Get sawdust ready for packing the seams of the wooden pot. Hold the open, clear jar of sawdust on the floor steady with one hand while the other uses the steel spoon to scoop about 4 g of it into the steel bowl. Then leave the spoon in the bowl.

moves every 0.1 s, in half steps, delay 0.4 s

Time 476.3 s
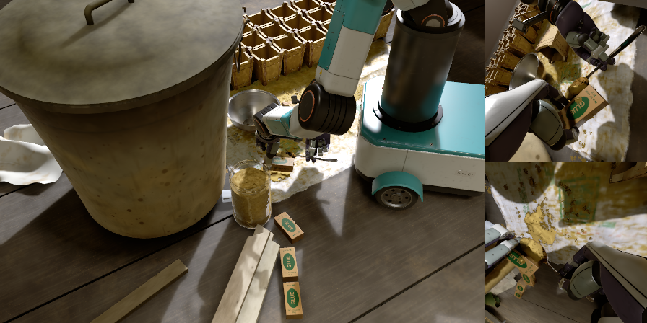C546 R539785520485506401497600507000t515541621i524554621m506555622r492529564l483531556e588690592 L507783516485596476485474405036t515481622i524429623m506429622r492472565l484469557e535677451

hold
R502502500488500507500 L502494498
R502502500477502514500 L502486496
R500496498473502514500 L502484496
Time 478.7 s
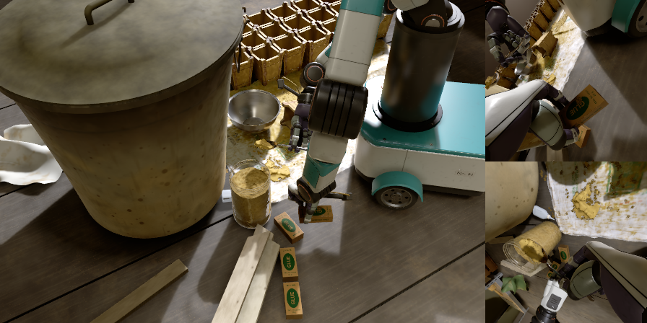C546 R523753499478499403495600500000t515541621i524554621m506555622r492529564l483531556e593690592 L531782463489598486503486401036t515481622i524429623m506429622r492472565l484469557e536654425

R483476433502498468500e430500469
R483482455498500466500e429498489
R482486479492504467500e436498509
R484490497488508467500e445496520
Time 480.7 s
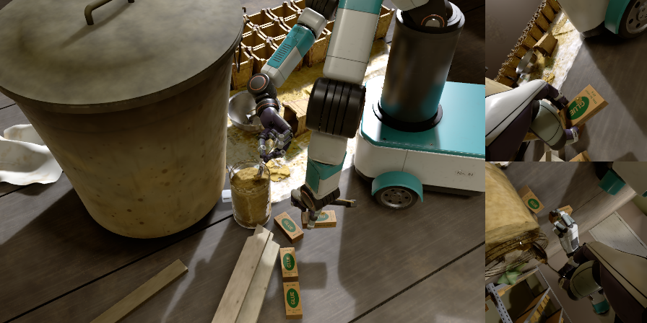C546 R503739479458498409585535460000t515541621i524554621m506555623r492529564l483531556e550686581 L532782460489599487504487401036t515481622i524429623m506429622r492472565l484469557e535653424

R498498500500500498500
R502496502502496504500
R508492501503494510500
R512486503505490518500
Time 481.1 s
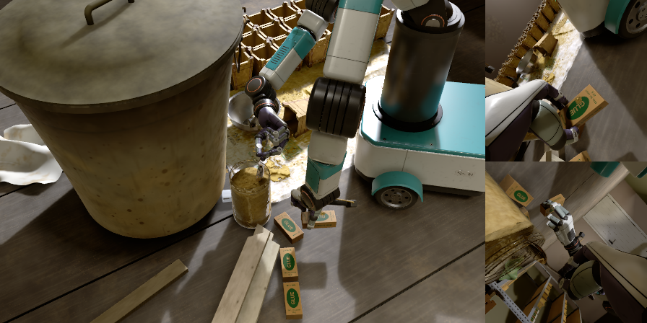C546 R501738479454498411587520454000t515541621i524553621m506555622r492529564l483531556e550685578 L532782460489599487504487401036t515481622i524429623m506429622r492472565l484469557e535652424

R518482503508486524500
R518480505508482529500
R520478505508482529500
R521482513510482529500 L500500500
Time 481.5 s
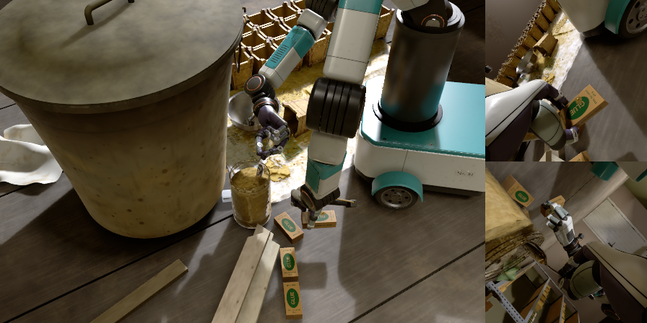C546 R502737479457497410587525457000t515541621i524553621m506555622r492529564l483531556e550685579 L532782460489599487504487401036t515481622i524429623m506429622r492472565l484469557e535652424

R524490522512482527500
R525498536516482527500
R525506548518484527500e488490563
R526510552518484525500 L497500514
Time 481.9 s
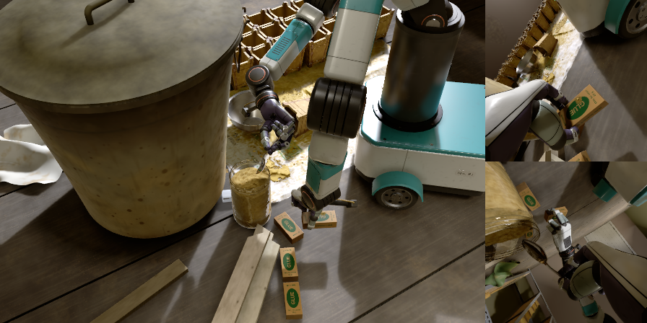C546 R506733480468496405585543469000t515541621i524553621m506555622r492529564l483531556e550686586 L532782460489599487504487401036t515481622i524429623m506429622r492472565l484469557e535652424

R530512552520484525500 L492502533498502500500
R530516554522484525500 L486504555496502500500
R528522556522486525500 L481506572494502500500
R526534556524492524500 L478508586494504500500
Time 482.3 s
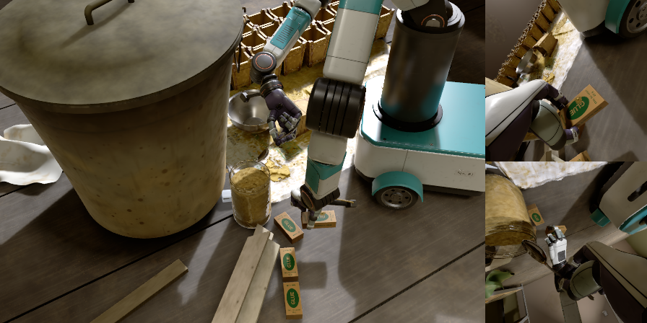C546 R513733489482503402575565488000t515541621i524553621m506555622r492529564l483531556e548684597 L532782460489599487504487401036t515481622i524429623m506429622r492472565l484469557e535653424

R524544556526496524500 L474508588492504501500
R520554559526498522500 L466508587492504501500
R520562559526502522500e538506523 L458510583490506501500
R520564559528504522500e567518511 L447512580490506501500
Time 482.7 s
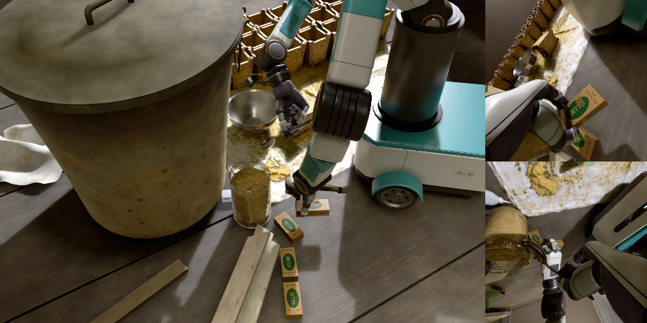C546 R519738501491517402562578508000t515541621i524553621m506555622r492529564l483531556e547682610 L528783473489598484502484401036t515481622i524429623m506429622r492472565l484469557e538657426

R520566557528504522500e588524498 L441514574488508501500
R516572555528504522500e591526483 L431516565488510501500
R514580549530504520500e584524468 L424516556488510501500
R511586539531502514500e570524447 L425514544488510501500
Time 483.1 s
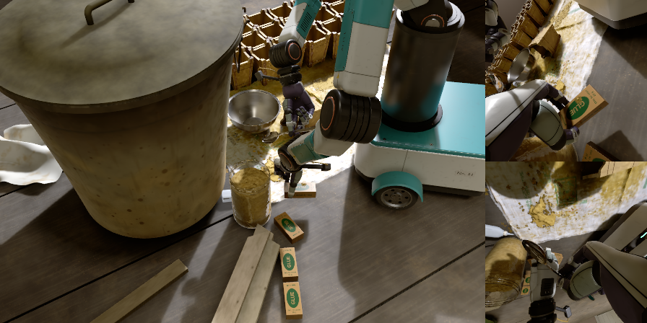C546 R524751514487534407547585524000t515541621i524553621m506555622r492529564l483531556e552681617 L520786493488597478498477403036t515481622i524429623m506429622r492472565l484469557e544667434

R506590530529502510500e557522428 L430512535488510501500
R506586522527502506500e541518423 L448510524490508501500
R505578516524502504500e521512426 L463506517494506502500
R503562512518502503500 L483504509
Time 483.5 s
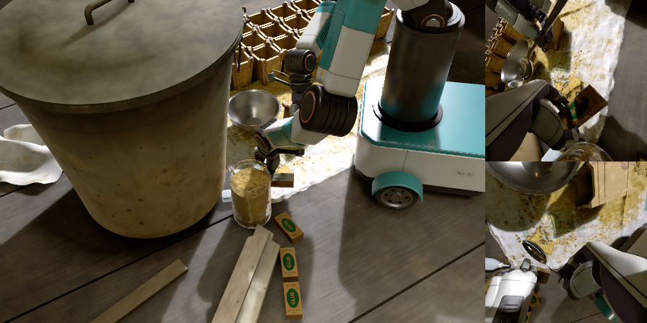C546 R527768526478550416535584541000t515541621i524553621m506555622r492529564l483531556e571686614 L504789506486594470491469406036t515481622i524429623m506429622r492472565l484469557e536676449

R502540506512502501500 L494500502498502500500
R500520504t502511495
R500506502504500500500
hold
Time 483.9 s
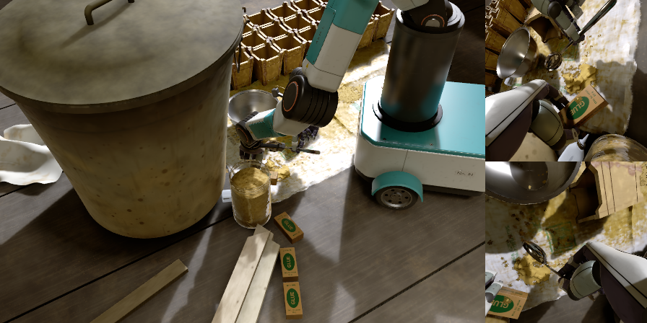C546 R528785531476563426532577555000t515541621i524553621m506555622r492529564l483531556e579690599 L494791510483592465486463408036t515481622i524429623m506429622r492472565l484469557e527678460

L500500500
R500500498
R502510498500498500500
R502526500500494498500
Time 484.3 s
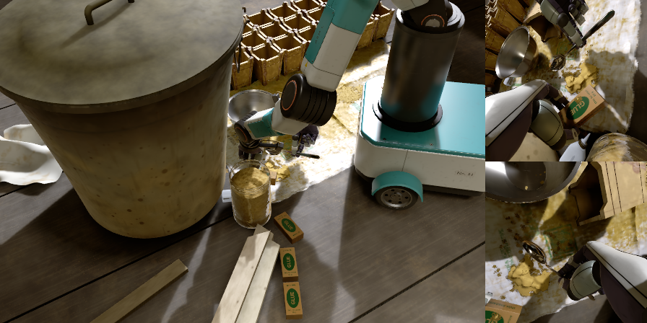C546 R528791532475567430532574559000t515541621i524553621m506555622r492529564l483531556e578691595 L494791510483592464485462409036t515481622i524429623m506429622r492472565l484469557e527678461

R500526500498488498500 L502506500
R498514496498482500500 L506516500
R497504490498476500500 L508522497
R493500486498472500500 L506518498
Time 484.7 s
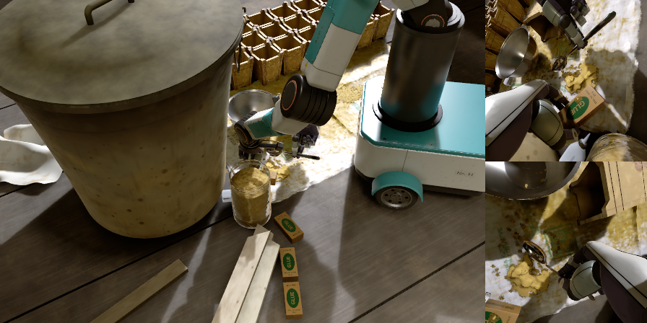C546 R528793532476567430531574560000t515541621i524553621m506555622r492529564l483531556e577691594 L494792510483592464486462409036t515481622i524429623m506429622r492472565l484469557e527678461

R494498478488478499500 L507510508504500500500
R496498472474488498500 L505504518508502499500
R498500472470496498500 L504502524512504499500
R496498476474500500500e484498499 L502500528512504499500
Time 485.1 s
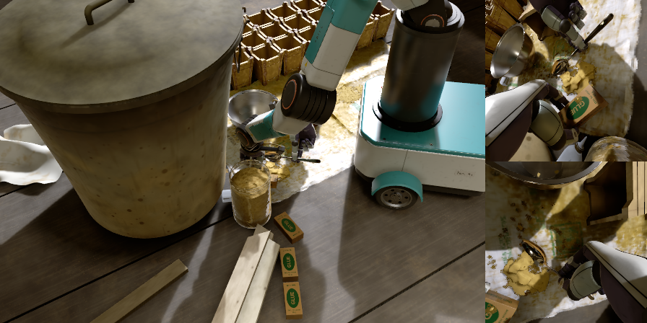C546 R528796530487566426522575563000t515541621i524553621m506555622r492529564l483531556e572691591 L495795510483592464486462409036t515481622i524429623m506429622r492472565l484469557e527680463

R497498482480500501500 L504500528510504497500
R497500490486500501500 L504500524510502497500
R502498494484502505500 L505496512
R508496499479504512500 L504492504502500500500
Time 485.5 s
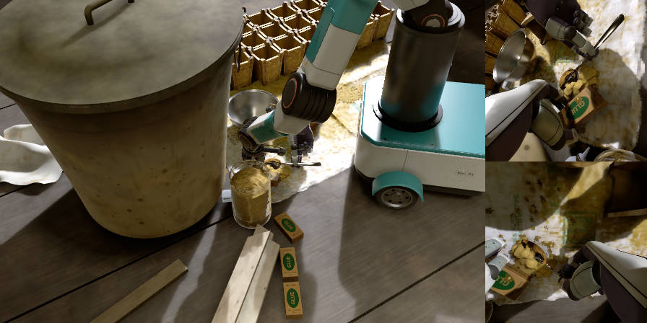C546 R527796524494552415518585550000t515541621i524553621m506555622r492529564l483531556e568690590 L496797514483594471484468407036t515481622i524429623m506429622r492472565l484469557e527680465

R516488503475506516500 L508482497
R520474501475506518500 L514468495
R524462498475504518500 L522454494
R526456496475504516500 L524444494
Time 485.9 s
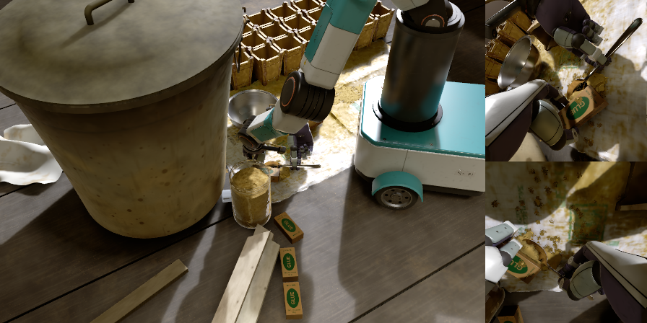C546 R527795521492540409516591538000t515541621i524553621m506555622r492529564l483531556e567690589 L497796519484596476482473405036t515481622i524429623m506429622r492472565l484469557e527681467

R526460494477504516500 L524446494
R520468497479502516500 L518456497
R512480497487502509500 L512474497
R504490498494500504500
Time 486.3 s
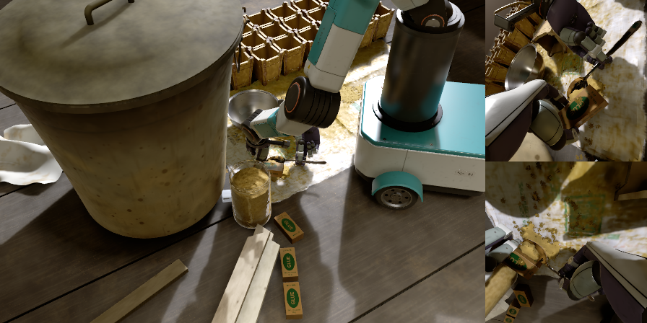C546 R531788521485520403505598520000t515541621i524553621m506555622r492529564l483531556e576691595 L500788518484596476482474405036t515481622i524429623m506429622r492472565l484469557e528679459

L500498500
R502500500
hold
hold
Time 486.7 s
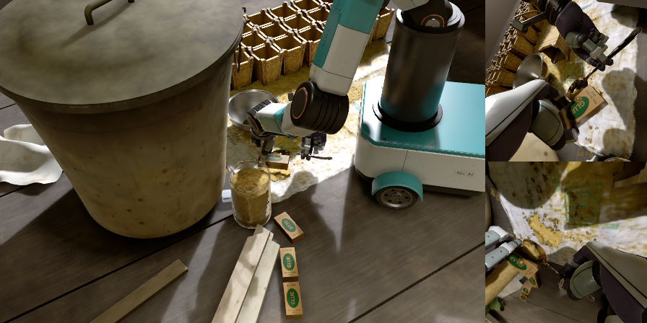C546 R535782520482508402498600508000t515541621i524553621m506555622r492529564l483531556e585690597 L503781517484596476482474405036t515481622i524429623m506429622r492472565l484469557e531675451

hold
L500500498
R496498498 L500500494
hold
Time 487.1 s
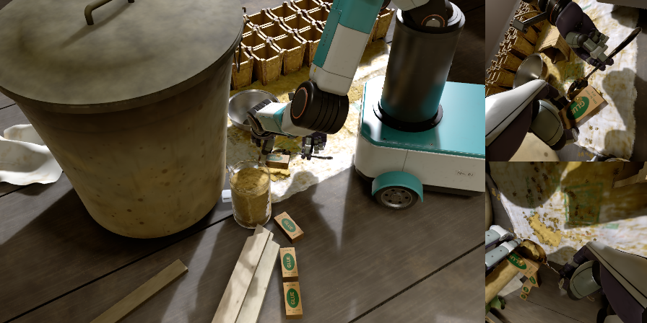C546 R535782520482507402497600507000t515541621i524553621m506555622r492529564l483531556e586690597 L504780517484596476482474405036t515481622i524429623m506429622r492472565l484469557e531675451

hold
hold
hold
hold
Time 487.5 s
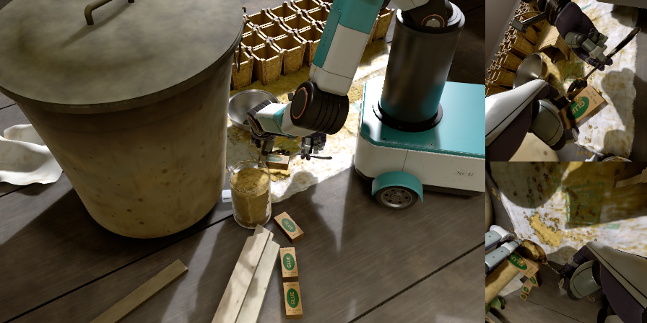C546 R535782520482507402497600507000t515541621i524553621m506555622r492529564l483531556e586690597 L503781516484596476482474405036t515481622i524429623m506429622r492472565l484469557e531675450

R502502502488502507500 L502492504
R504504502475502514500 L502486506
R504500500473502514500 L500486502
R500492502479502510500 L500488498
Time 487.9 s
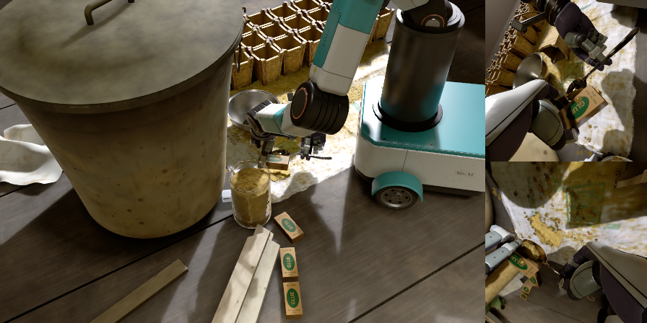C546 R535782520482507402497600507000t515541621i524553621m506555622r492529564l483531556e585690597 L503781516484596476482474405036t515481622i524429623m506429622r492472565l484469557e531675450

R503480514492502503500 L499500488494498500500
R506470526504502500500 L502512476488494503500
R508462533510502499500 L521520462490488503500
R506458532510502499500e544484577 L545522451496484500500
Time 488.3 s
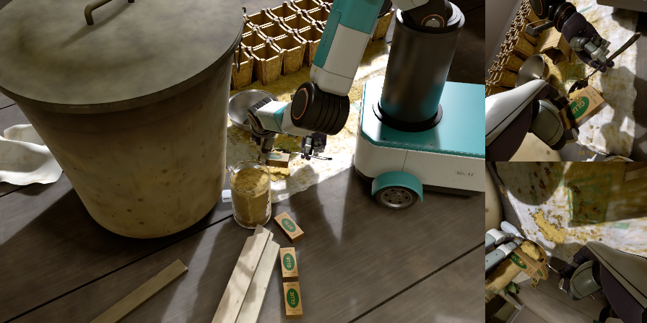C546 R535781520481489402489599491000t515541621i524553621m506555622r492529564l483531556e584691589 L504778517484596476482474405036t515481622i524429623m506429622r492472565l484469557e531675449

R502454522510502497500 L564520445504484500500
R494450506508502497500 L574514443510486501500
R487456485504502500500 L568508433512488501500
R482466469502502500500 L555504422512490499500
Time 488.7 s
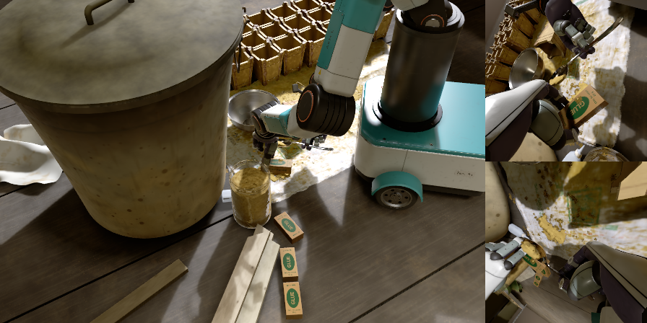C546 R536775526479492402489599494000t515541621i524553621m506555622r492529564l483531556e592690597 L507781510485594469489468406036t515481622i524429623m506429622r492472565l484469557e534675448

R479472459 L540498413512494499500
R479474457 L530494406510496501500
R479476455 L523494404510496501500
R481478455498500498500 L521494406510498499500
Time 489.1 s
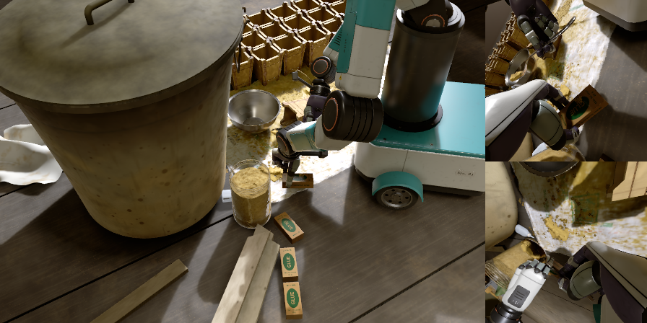C546 R534766525478498402490600500000t515541621i524553621m506555622r492529564l483531556e595686610 L522784496488596475499474403036t515481622i524429623m506429622r492472565l484469557e546671438

R479478455 L518492411508498499500
R479476455 L516492421506496500500
R481476455502500500500 L516494443506496500500
R481478453502500498500 L510498465
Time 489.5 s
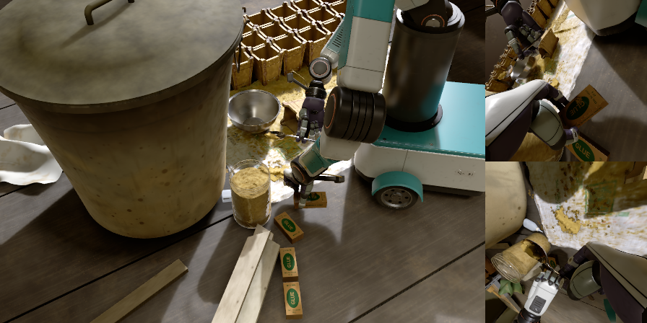C546 R530760516478498403491600500000t515541621i524553621m506555622r492529564l483531556e591687609 L528783476488598482502483402036t515481622i524429623m506429622r492472565l484469557e544660428

R480476449502500494500 L505498484
R480476445501498490500e485508457
R480476441501498486500
R479474437503498480500
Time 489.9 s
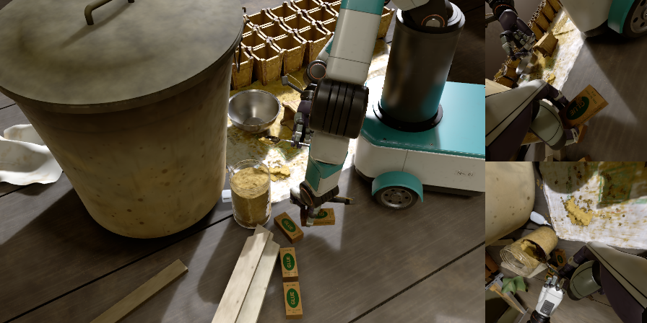C546 R526756508477498403491600500000t515541621i524553621m506555622r492529564l483531556e589689602 L531782462489598487504487401036t515481622i524429623m506429622r492472565l484469557e536653424

R483474433504498474500i499495499
R485476433504498472500
R483476435502498470500e454496447
R482476441500500468500e437496466
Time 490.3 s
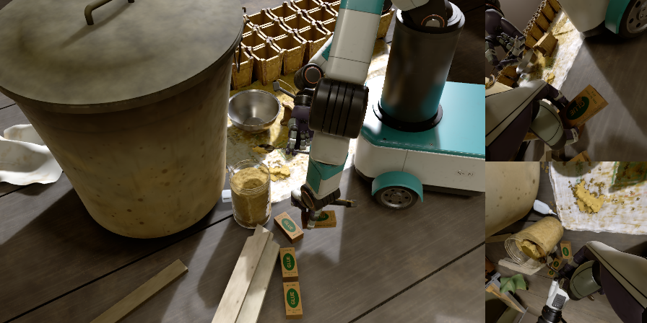C546 R521750494478501402501600500000t515541621i524553621m506555622r492529564l483531556e586691593 L532782460489598487504487401036t515481622i524429623m506429622r492472565l484469557e536653424

R483482465496504466500e435496493 L500500500
R485490491490506467500e443496514
R484494503486508467500e449496522
R484494505484510467500e453496521
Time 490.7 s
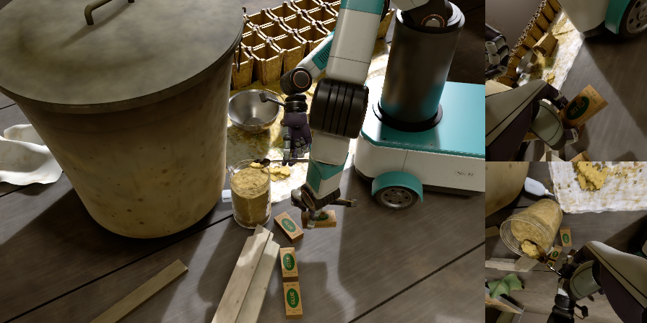C546 R517745479480507402523597502000t515541621i524554621m506555622r492529564l483531556e579691579 L532782460489598487504487401036t515481622i524429623m506429622r492472565l484469557e536653424

R484492505486510469500e457494519
R484492505486508469500e459492515
R484492503486508469500e466492506
R484492503486510469500e472492502
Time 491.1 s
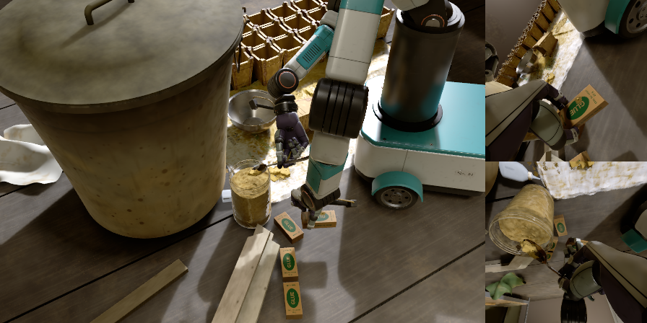C546 R513743476476505403547588493000t515541621i524554621m506555622r492529564l483531556e566690580 L532782460489599487504487401036t515481622i524429623m506429622r492472565l484469557e536653424

R484490503484510469500e472492502
R484492503484508467500e470492502
R484492503486508467500e472492500
R484490503486510469500e474490498
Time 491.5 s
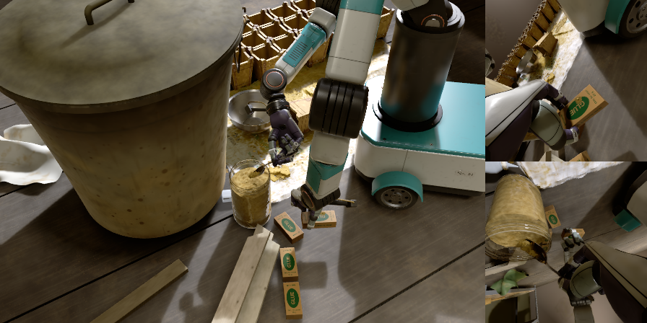C546 R510742477470501405566572480000t515541621i524554621m506555622r492529564l483531556e558688583 L532782460489598487504487401036t515481622i524429623m506429622r492472565l484469557e536653424

R486492503486510469500e476490496
R484492503486508469500e477492494
R486492503486508471500e481494491
R486492503488508475500e485494493
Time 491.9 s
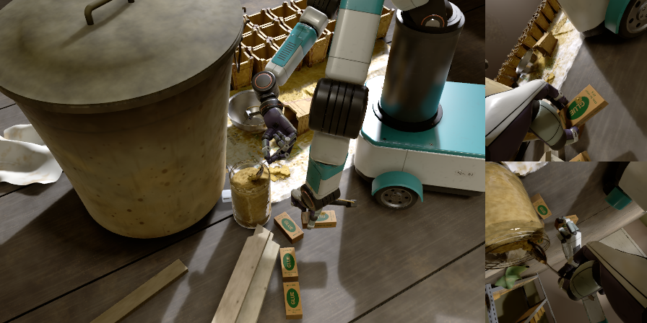C546 R506740478463498407580551467000t515541621i524554621m506555622r492529564l483531556e552686583 L532782460489598487504487401036t515481622i524429623m506429622r492472565l484469557e536653424

R490494501491506481500e489496493
R494496500493504488500e492496495
hold
R500498500500500498500
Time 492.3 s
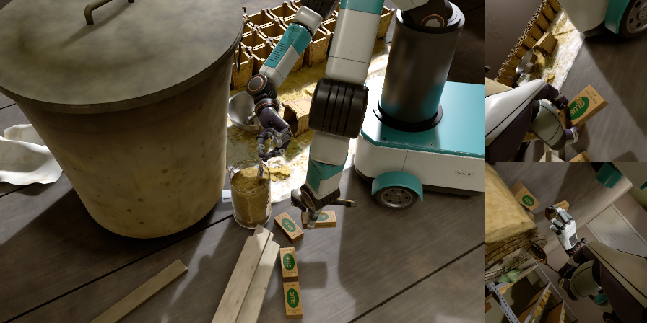C546 R502738479456498410586528457000t515541621i524554621m506555622r492529564l483531556e547684582 L532782460489598487504487401036t515481622i524429623m506429622r492472565l484469557e536653424

hold
hold
hold
hold
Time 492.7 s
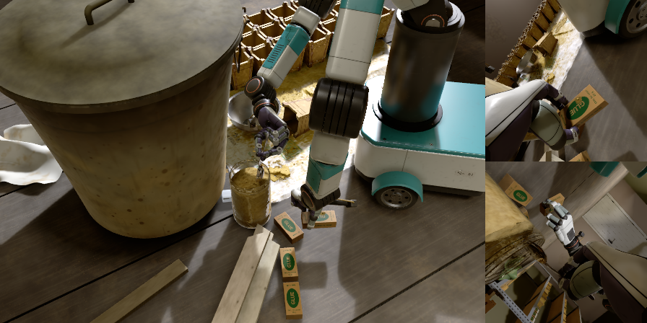C546 R501738479454498411587520454000t515541621i524554621m506555622r492529564l483531556e545684581 L532782460489598487504487401036t515481622i524429623m506429622r492472565l484469557e536653424

R502500502
L502498502
R502500502
hold
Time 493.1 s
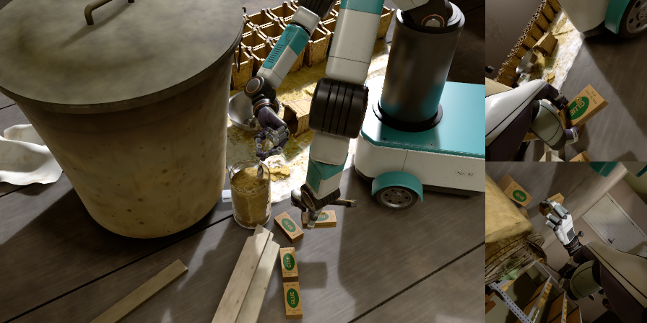C546 R501738479454498411587519454000t515541621i524554621m506555622r492529564l483531556e545683581 L532782460489598487504487401036t515481622i524429623m506429622r492472565l484469557e536653424

hold
hold
R498498498 L498502500
R498498496500500502500
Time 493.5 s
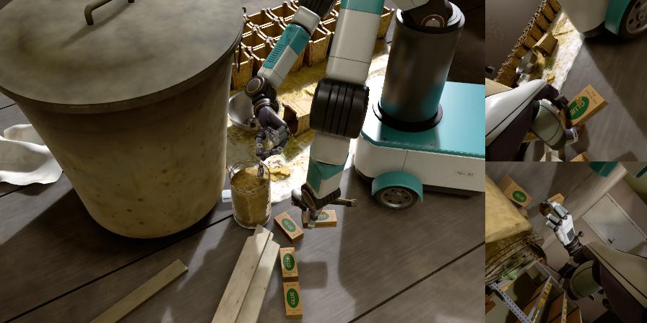C546 R501738479454498411587519454000t515541621i524554621m506555622r492529564l483531556e545684581 L532782460489598487504487401036t515481622i524429623m506429622r492472565l484469557e536653424

R502494498502496506500 L498500500
R508490501505492512500
R512486505505490520500e488498531 L500500498
R516482505506486526500 L500500500
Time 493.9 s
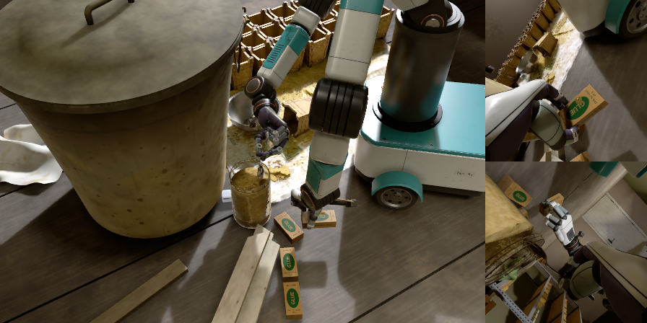C546 R501738479454498411587519454000t515541621i524554621m506555622r492529564l483531556e545684581 L532782460489599487504487401036t515481622i524429623m506429622r492472565l484469557e536653424

R519480507508484528500
R519478507510482527500
R521482513510482527500
R521490521512482527500 L500498502
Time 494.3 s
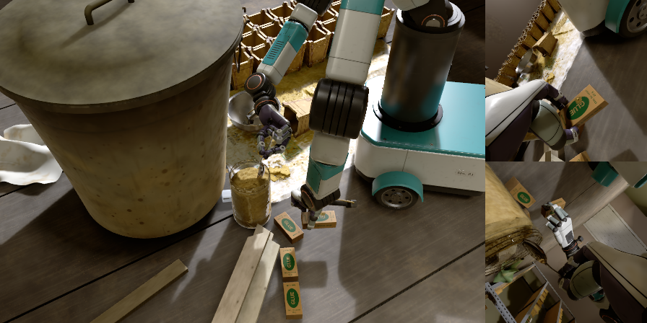C546 R503736479459497409587528460000t515541621i524554621m506555622r492529564l483531556e544683584 L532782460489598487504487401036t515481622i524429623m506429622r492472565l484469557e536653424

R526500532516482525500 L495500518498500500500
R527506544518484525500 L489502541496500500500
R528510552518484525500 L481506566492502499500
R528510554518484525500 L474508584490502499500
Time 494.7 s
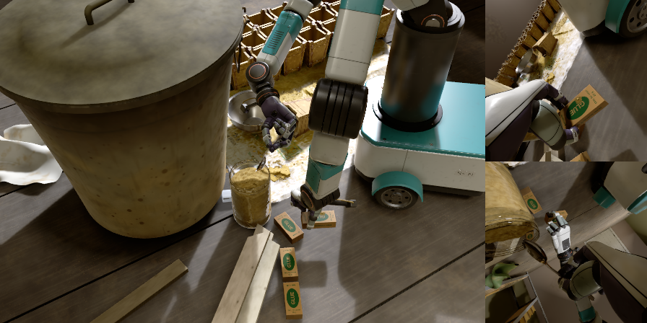C546 R508732481472496404583549473000t515541621i524554621m506555622r492529564l483531556e540681593 L532782460489599487504487401036t515481622i524429623m506429622r492472565l484469557e536653424

R528512558520484525500e474468556 L473506594490502501500
R529512566520486525500e474464558 L472506592488500501500
R528512578516490525500e489464565 L468506590488498501500
R526512586514494523500 L466506593488498501500
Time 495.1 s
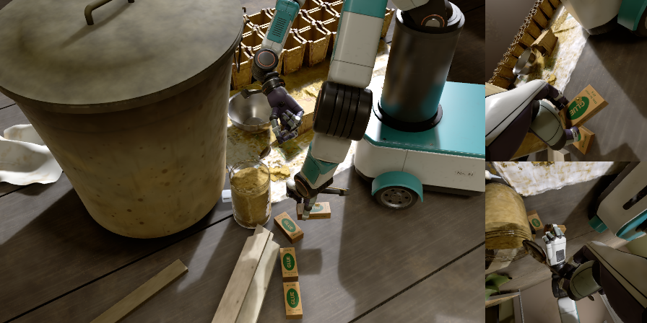C546 R515734491485506401573568493000t515541621i524554621m506555622r492529564l483531556e536677604 L528783471489598483503483402036t515481622i524429623m506429622r492472565l484469557e538656425

R525512590512498521500 L465508593490490499500
R523512593509500519500 L464510587490480499500
R521512593507500520500 L467510567492470501500
R521512591507500520500 L473508546496466502500
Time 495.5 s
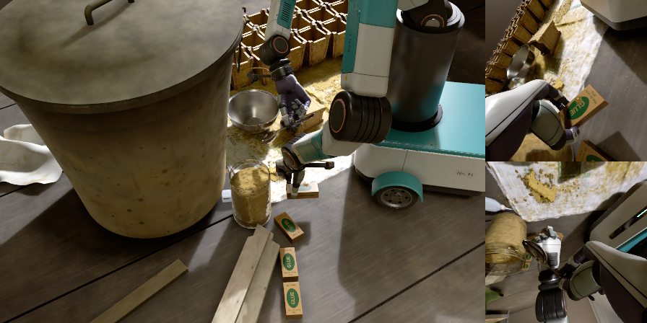C546 R521737508491517402558581509000t515541621i524554621m506555622r492529564l483531556e532670618 L522785491489596474503475403036t515481622i524429623m506429622r492472565l484469557e549668434

R521514591507502520500e565486567 L484508529500466502500
R521512593507502520500e577486565 L495508518502464504500
R523512595507502518500e582482558 L507508508502464506500
R521512595507502520500e580478552 L516506503504466506500
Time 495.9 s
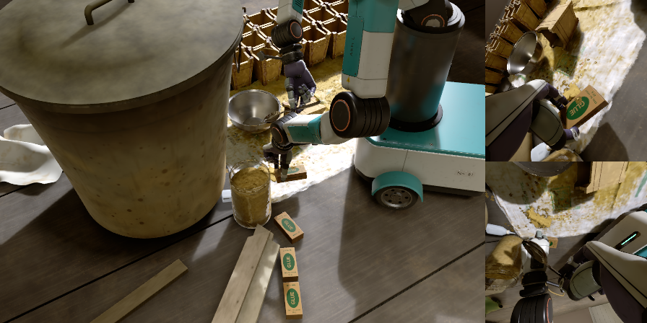C546 R526740528488522403545588515000t515541621i524554621m506555622r492529564l483531556e538664634 L515787508495594467519468407036t515481622i524429623m506429622r492472565l484469557e552679449

R521514595507502520500e568470547 L518506501506468506500
R521514591507502520500e553466542 L518506499507466508500
R518512583507502518500e543466535 L518506497507466508500
R517510571507502514500e536470527 L520508497504466506500
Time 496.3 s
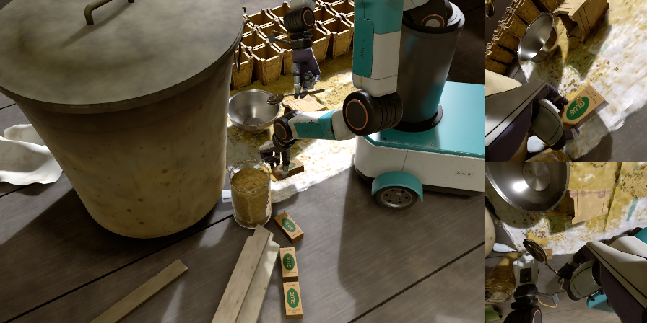C546 R530743549484526405532593520000t515541621i524554621m506555622r492529564l483531556e554661648 L515789511502595468544470415036t515481622i524429623m506429622r492472565l484469557e561683457

R512506551505502510500e525478518 L518506499505466508500
R508504531503502508500e515486511 L520506499507466508500
R503502516e506494506 L518506497506466506500
L518506497504466506500
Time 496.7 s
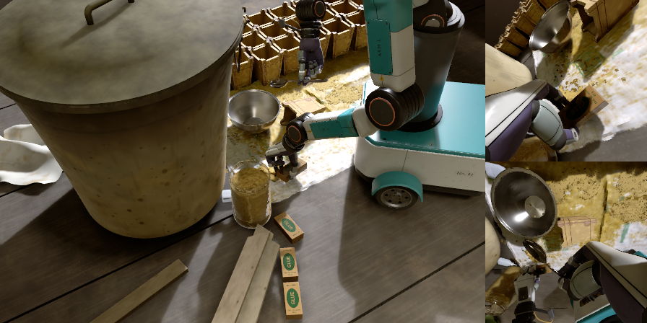C546 R534746568479529407520595525000t515541621i524554621m506555622r492529564l483531556e566654658 L519791511506596474566477429036t515481622i524429623m506429622r492472565l484469557e574684463

L518506499504468506500
L516506499504474506500
R500498500 L510504499502482504500
L506502500500488502500
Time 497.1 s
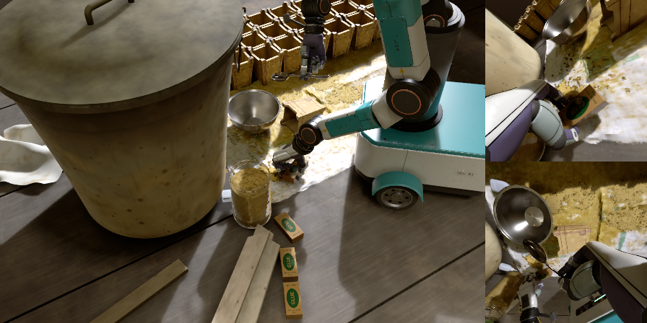C546 R536747574477529407515595526000t515541621i524554621m506555622r492529564l483531556e570650660 L523792511507598480582482445036t515481622i524429623m506429622r492472565l484469557e587684473

L504500500500494502500
hold
Rt503510496
hold
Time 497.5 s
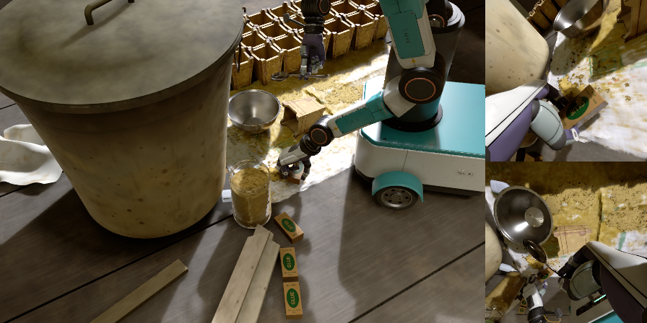C546 R536747574476529407516595526000t515541621i524554621m506555622r492529564l483531556e570650660 L526794510508598484592487463036t515481622i524429623m506429622r492472565l484469557e594683485

hold
hold
L500500500
Le495502484
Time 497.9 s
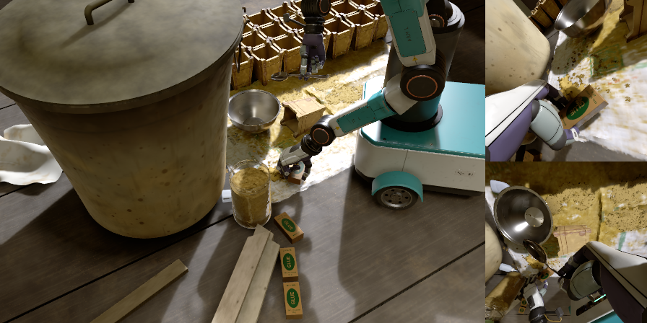C546 R536747574476530407516595526000t516541621i524554621m506555622r492529564l483531556e570650660 L526794510507599484593488465036t515481622i524429623m506429622r492472565l484469557e595683487

Le488502467
Le483502461
R500500500 L500498500e481502459
Le479502457
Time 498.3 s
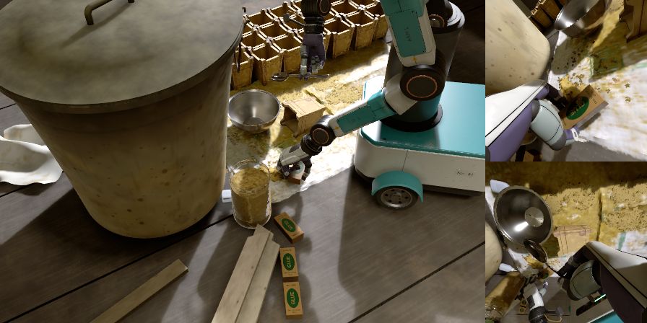C546 R536747574476529407516595526000t516541621i524554621m506555622r492529564l483531556e570650660 L526794510507599484593488465036t515481622i524429623m506429622r492472565l484469557e595683487

R498498500 Le475502456
Le469502454
Le465502454
Le461500457
